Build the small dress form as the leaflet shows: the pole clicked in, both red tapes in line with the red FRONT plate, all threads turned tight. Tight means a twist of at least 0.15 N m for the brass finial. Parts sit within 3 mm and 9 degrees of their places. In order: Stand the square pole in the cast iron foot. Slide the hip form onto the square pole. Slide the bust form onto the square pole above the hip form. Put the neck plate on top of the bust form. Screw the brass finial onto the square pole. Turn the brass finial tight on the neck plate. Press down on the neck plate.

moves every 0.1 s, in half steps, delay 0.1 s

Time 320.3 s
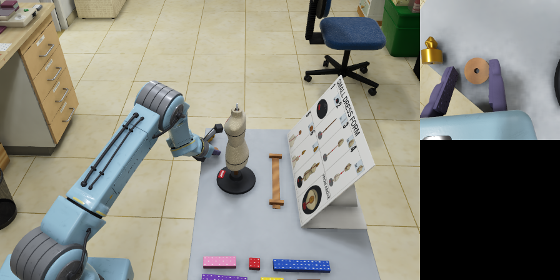C542 R501744506557567549565500424045e466642437

hold
R500500500500500500460
R500500500500500500460
R500500500500500500460
R500500500500500500461
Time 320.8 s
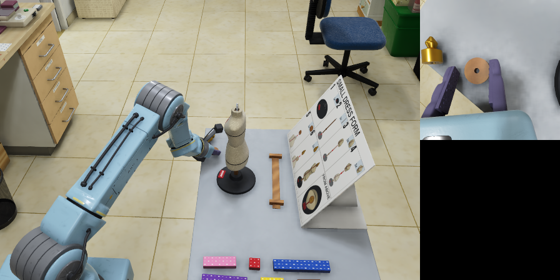C542 R501744506557567549565500424034e466642437

hold
hold
R500494500
R502468496500504500500
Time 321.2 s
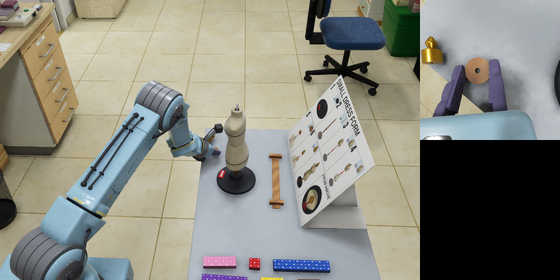C542 R501744506557567549565500424032e466641437

R500438489500508500500
R499418479500512500500
R500410467500514500500e476424468
R496408460500514500500e475420461
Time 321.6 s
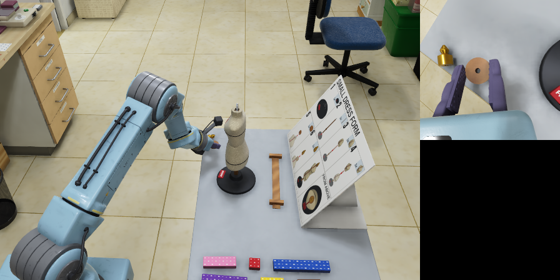C542 R501730502560566545560500420032e461627432

R495408456500512500500e469422458
R492410456499512499500e465424456
R489412456499512499500
R489412456500514500500
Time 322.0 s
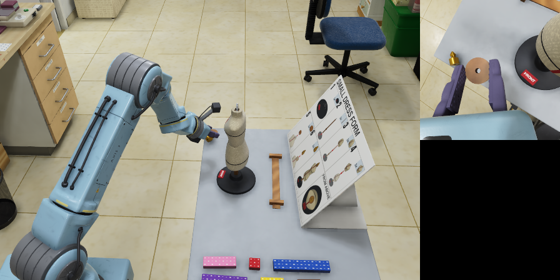C542 R500710493564566539553500415032e454610422

R491412454500514500500
R498410456499516501500
R503410456499516501500
R515410457500514500500
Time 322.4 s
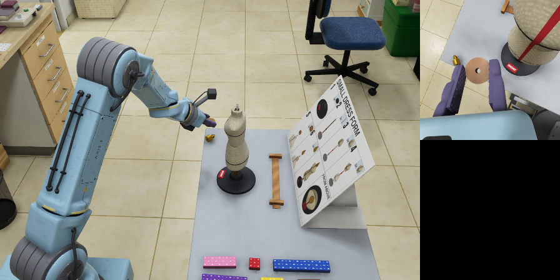C542 R498690483567566532543500410032e445597410

R527412459500512500500
R538416462500512500500
R541424465500510500500e498476453
R539434472500508500500e502484460
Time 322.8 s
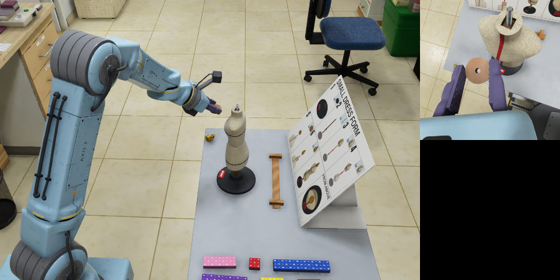C542 R506670473570566526534500406032e442590399

R534450477500506500500e503490473
R519474488
R506492497
hold
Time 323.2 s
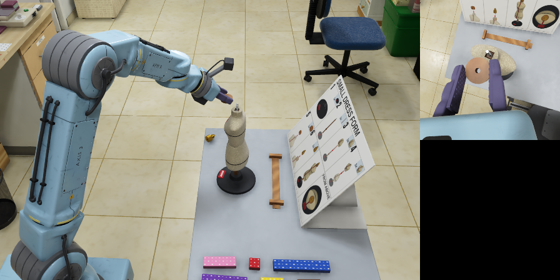C542 R510663470571566524531500405032e442588395

hold
R524504497
R544506495497500500500
R538510497
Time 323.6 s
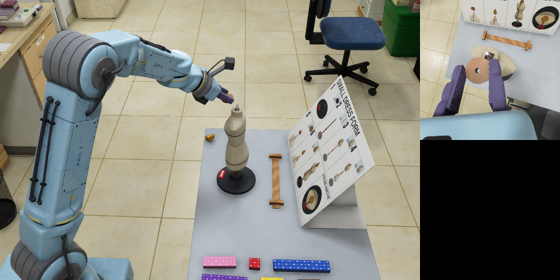C542 R514663470571566523531500405032e445589396

R517508498500500500500
R504514499
R501520499
R500514500
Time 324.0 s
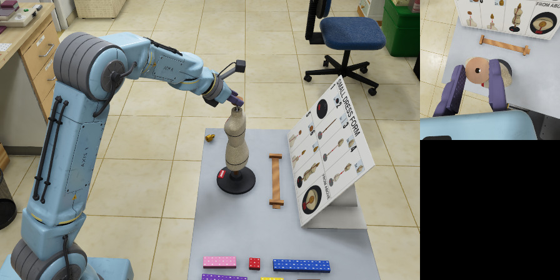C542 R518666469571567523531500405032e446591397

hold
hold
R499508501
R500518500
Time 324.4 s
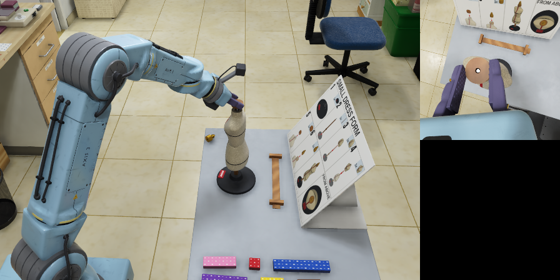C542 R518667469571567523531500405032e447591398

R501520501
R500518500
R499512499
R500504500
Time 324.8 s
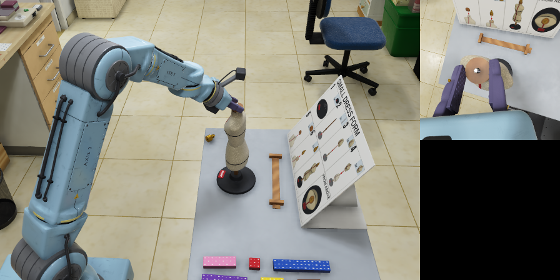C542 R518671469571566523531500405032e447592399

hold
hold
R500502500500500500517
hold
hold
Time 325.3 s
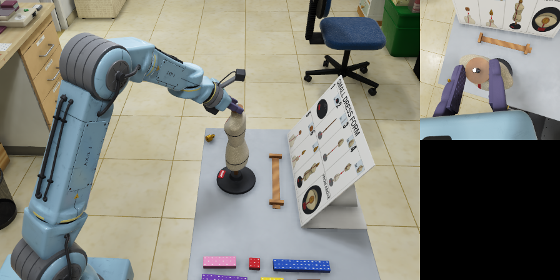C542 R518671469571566523531500405035e447592399

hold
R499496499
R483482491
R463470483
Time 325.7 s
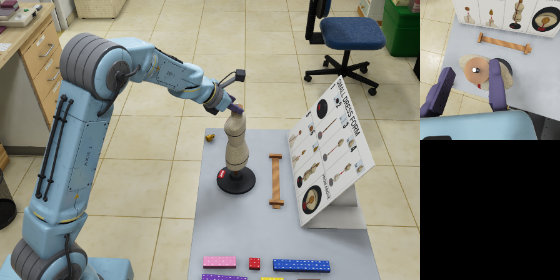C542 R517671469571567523531499405050e446591398

R433472489
R409484499
R405494506
R416498506
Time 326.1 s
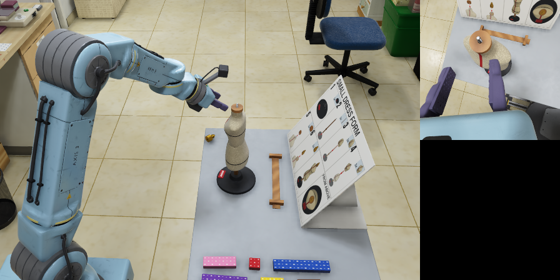C542 R501666467571566523532500405050e436586394

R452500504
R484502501
hold
hold
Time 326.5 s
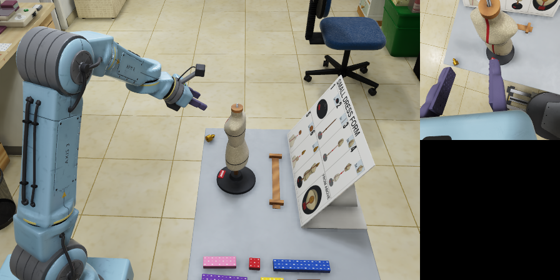C542 R492666468571566523531500405050e434585393

B501500500
B507500500
B519500500
B533500500
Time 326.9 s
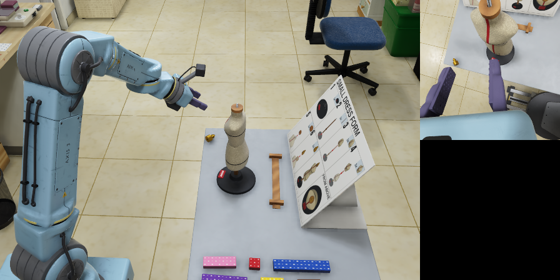C542 R493666471571566523531500405050e434585397

B544500500
B552500500
B558500500
B558499500
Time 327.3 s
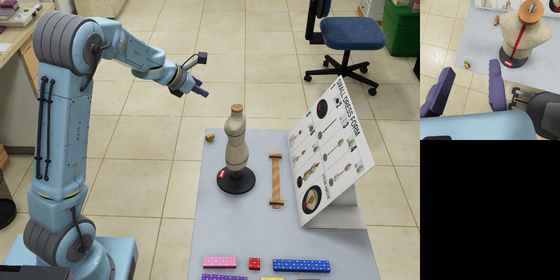C542 R494666494571566523531500405050e436585419

B556499500
B552500500
B544500500
B532500500
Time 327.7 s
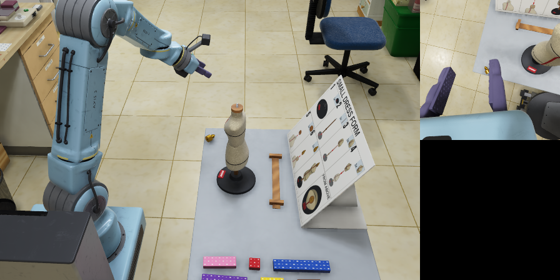C542 R496666515571567523531499405050e438585442

B519500500
B508500500
hold
hold
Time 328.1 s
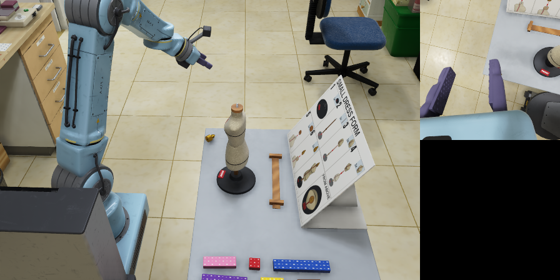C542 R497666522571567523531500405050e438585447

hold
hold
hold
R508538500495494515500
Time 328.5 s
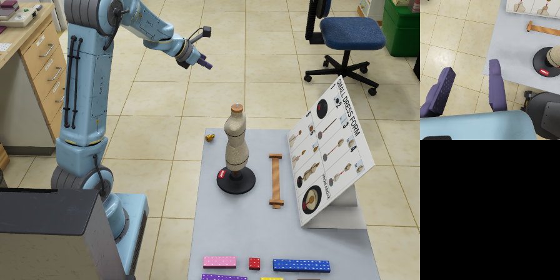C542 R497666521571566523531500405050e438585447

R517580501489486529500
R524602500486482538500
R519606497484480542500
R512606495483482540500
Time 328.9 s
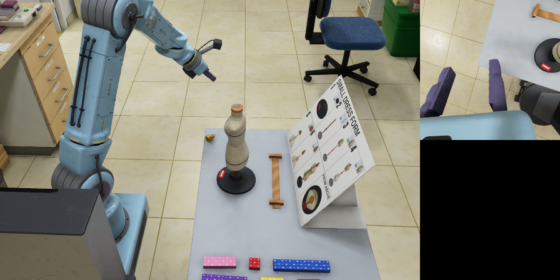C542 R500683521552582523541499409050e452591451

R505608493481482539500
R495610494482482536500
R488608492482484533500
R479606495480484532500e587580521
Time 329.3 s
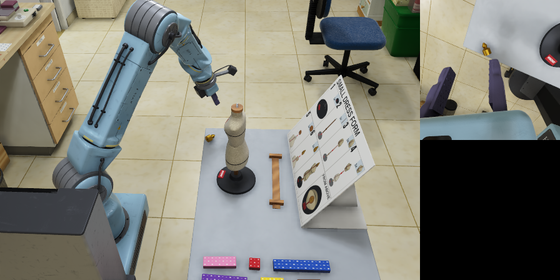C542 R501707520524596515553500415050e472605456

R479602498480484529500
R485588498482486525500
R487566498486490521500
R494536497492496512500
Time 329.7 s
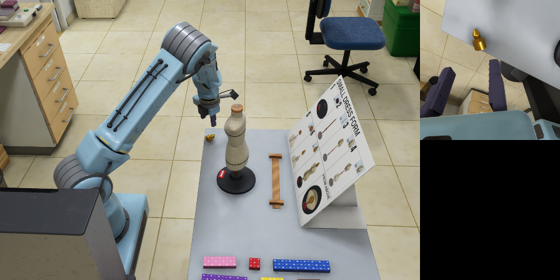C542 R497728520503600502562500422050e486622461

R499512499
hold
hold
R501524504501500499488
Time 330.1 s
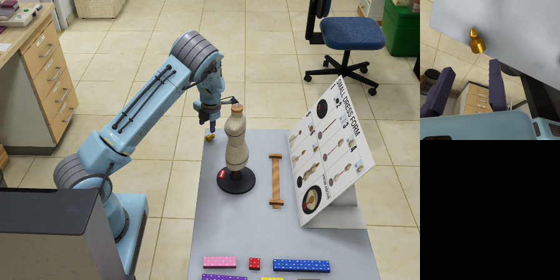C542 R496731519499600500563500422050e487623461

R501548507
R500554508499502499500
R500544506
R497534506
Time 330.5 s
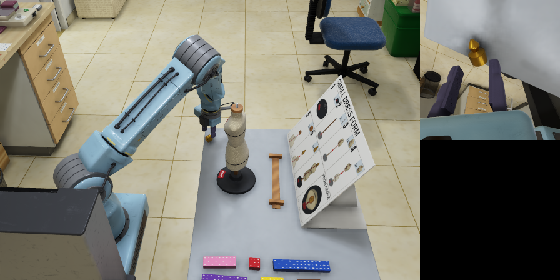C542 R496740521500600500563500422038e488630466

R497528503
R497514503
hold
hold
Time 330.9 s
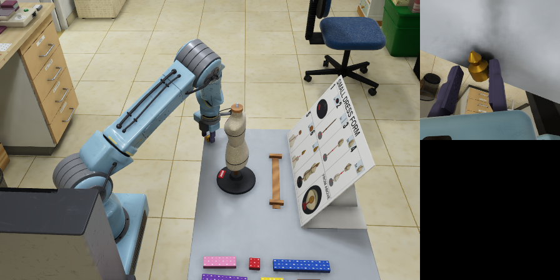C542 R496745521501600500562500422038e489632468

hold
R500500500500500500462
hold
hold
hold
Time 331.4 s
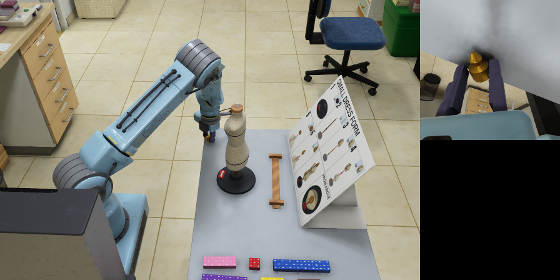C542 R496745521501600500562500422024e489632468

hold
hold
R503480500503504497500
R504448502509514489500
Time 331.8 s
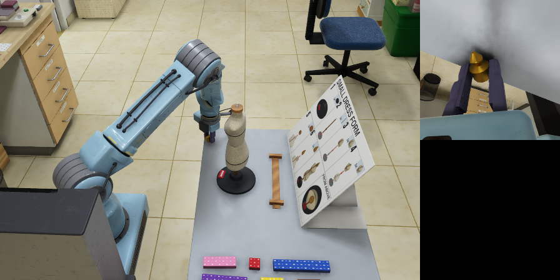C542 R496744521501600501562500421024e488631468

R510418499515524478500
R517402498518532467500
R521400494519538461500
R524398491517540457500
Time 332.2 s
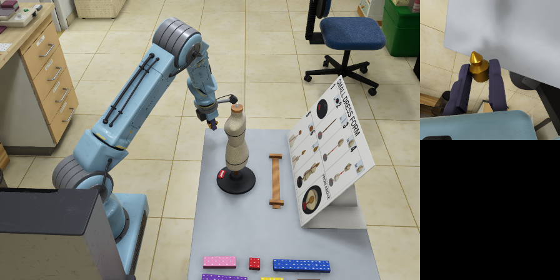C542 R500724521525596511541500409024e471611467

R526402484515540457500
R528404480512540454500e391450511
R528408474508540452500e405464509
R531412469503542453500
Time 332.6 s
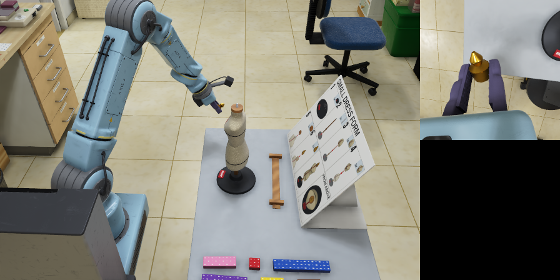C542 R505703516558581507512500401024e447599468

R528418463501540453500
R527422456496540452500
R525426450492542453500
R526430446489542453500
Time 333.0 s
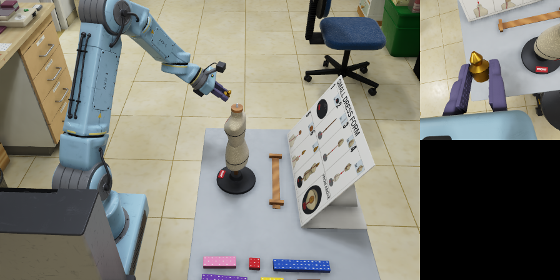C542 R512683505582554481477501403024e435597470

R525434439485540454500
R523438433481540455500
R523442425478542458500
R523442416475542458500
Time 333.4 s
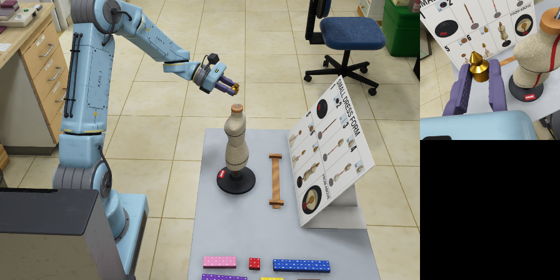C542 R516672492585526454453500412024e430601476

R522448417475538464500
R518458431478530474500
R513472452485518484500
R505490479493508493500
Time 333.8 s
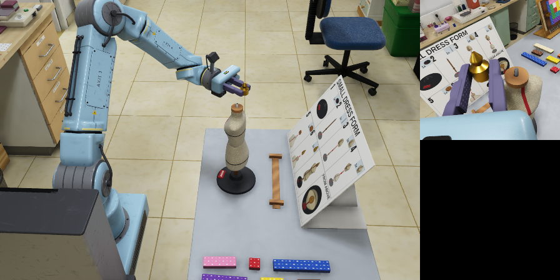C542 R521662477576501434434500424024e430605482

R500498494
hold
hold
hold
R478502476
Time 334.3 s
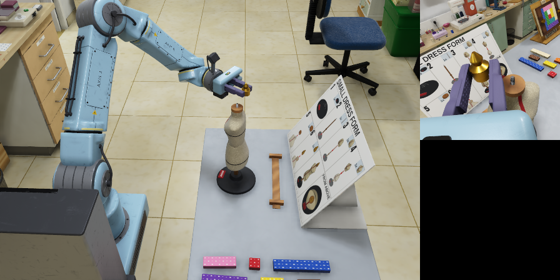C542 R521662476575500434434500425024e431606482

R459506456499500499500
R466506463
R486508485
R497514497
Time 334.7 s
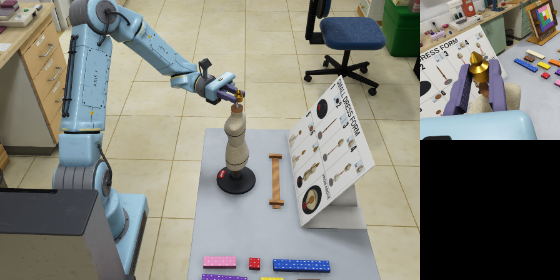C542 R514663470575499434434500425024e428603479

R499518499
R500518500
R500514500
R500508500
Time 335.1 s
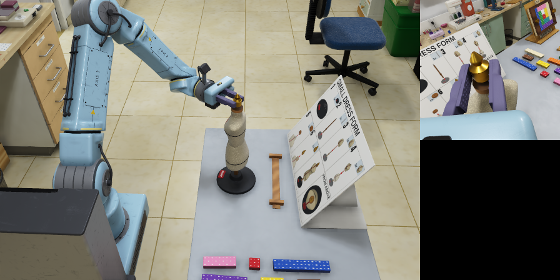C542 R514667469575499434434500425024e429605482

hold
hold
R500502500500500500514
hold
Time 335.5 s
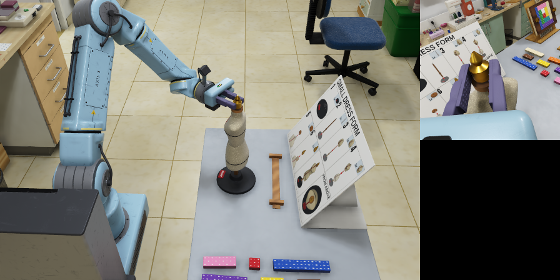C542 R514667469575499434434500425024e429605482

hold
hold
hold
R497498497
R496498496505496506500
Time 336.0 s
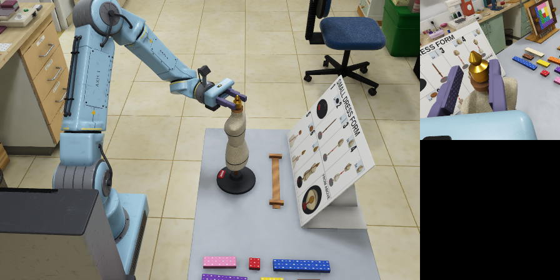C542 R514667469575499434434500425038e429605482

R496500496516492518500
R499502496526488531500
R503500497532482544500
R504500499536478551500
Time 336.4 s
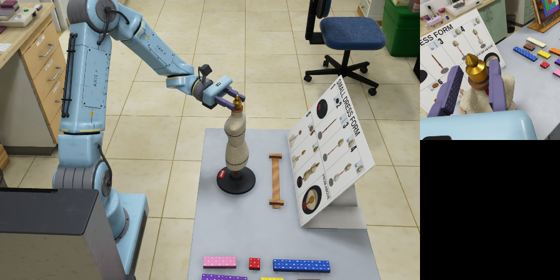C542 R514668469578521441439500420038e430593466

R501500499536474554500
R501502501532472555500
R503502500527470554500
R503500500525474551500
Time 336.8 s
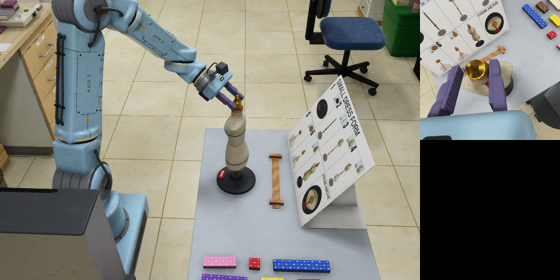C542 R514668469567568470460499409038e432582442

R500500500522484548500
R499502501518494546500
R500504503516500547500
R499504501519502550500
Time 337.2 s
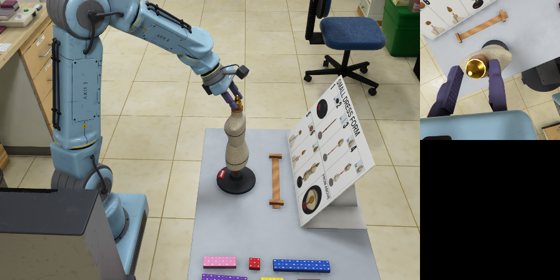C542 R514668469545588484466500406038e436581435

R499504501520500555500
R497504503520500555500
R498504504518500549500
R500502506510500529500
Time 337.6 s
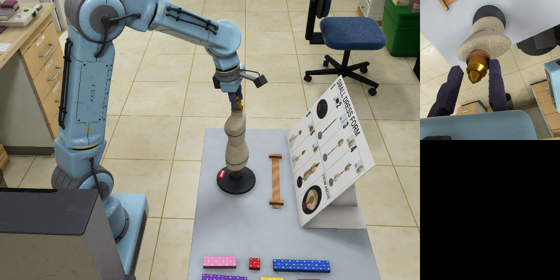C542 R514668469505600499467501406038e446583435

R500502506
hold
hold
hold
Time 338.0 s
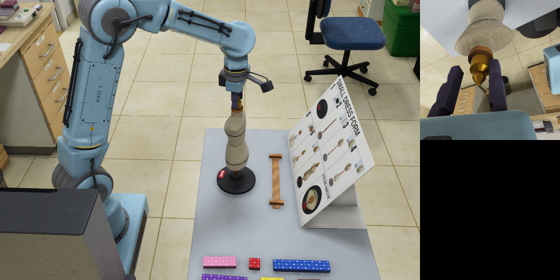C542 R514669470500600500466500406038e447584436

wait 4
R501502499
hold
hold
hold
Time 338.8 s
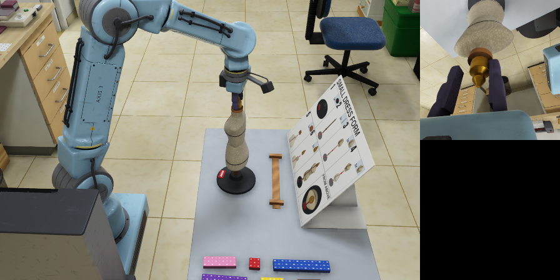C542 R514669470500600500466500406038e448584436

R500500500500500500462
hold
hold
hold
hold
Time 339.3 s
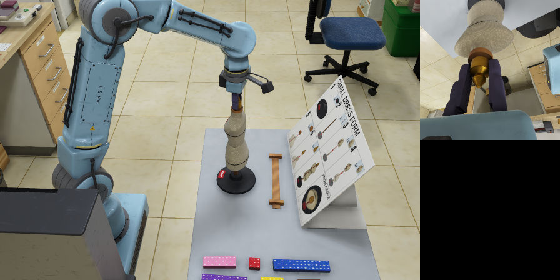C542 R514669470500600500466500406023e448584436

hold
R499498499500508500500
R497498500500530500500
R497496503500554500500
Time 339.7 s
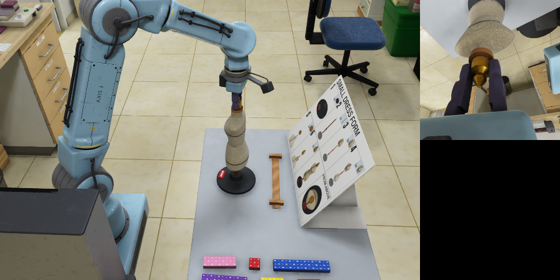C542 R514669470500600500457500410022e447584436

R496496504500576500500
R494496505500592500500
R494498508500600500500
R495498510500602500500
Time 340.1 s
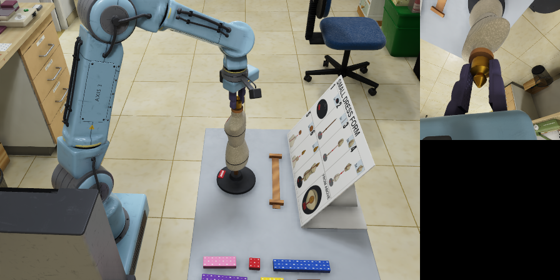C542 R513669471500600501411500455022e446584439

R497496508500602500500
R500498508500604500500
R502498509497602500500
R502498509497604500500
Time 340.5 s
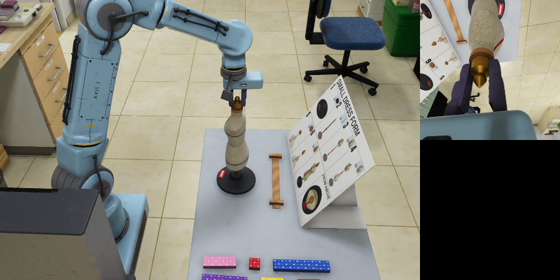C542 R512669473500600501403500522022e444585443

R504498507499602501500
R505498506499604501500
R507498505499604501500
R507498502499602501500
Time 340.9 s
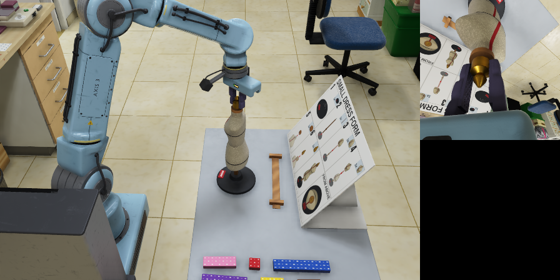C542 R514669475501600500447500585022e443587448

R507498502499604501500
R508498500499602501500
R509498498499602501500e493518542
R507498496499604501500
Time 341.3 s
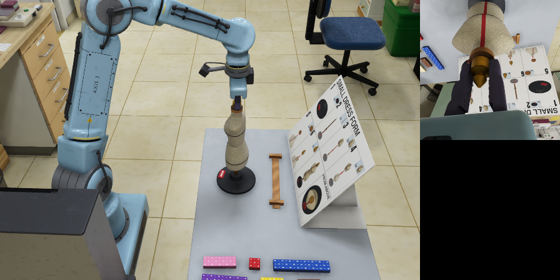C542 R516669475501600500522500597022e442590456

R506498495499602501500
R506498492499600501500
R505498493500602503500
R503498492499602501500
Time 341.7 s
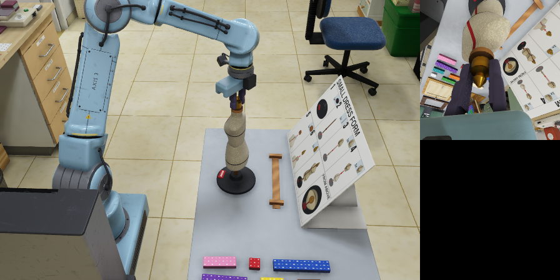C542 R518669474500600500584500554022e440594464

R500498492499604501500
R499498490500604503500e491534552
R498498491500602503500
R498498491499600501500
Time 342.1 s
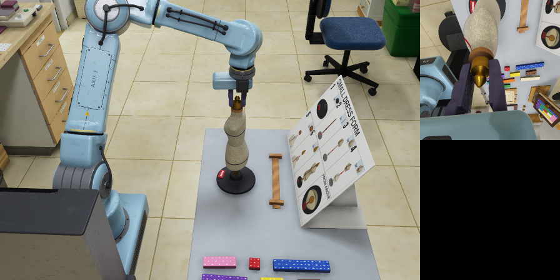C542 R518669472500600500597500478022e438602476

R495498491500602500500
R493498493500602500500
R493498493500602500500
R492498494500600500500
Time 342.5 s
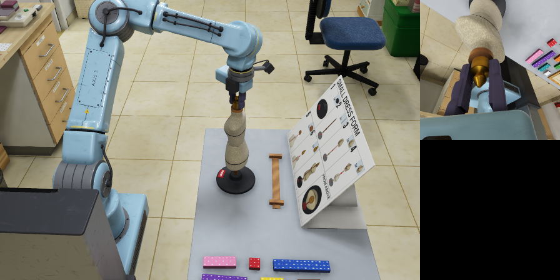C542 R516669470500600500553500415022e437612487

R492498497500602500500
R492498500499602501500
R493498501500602500500
R493498501500596500500
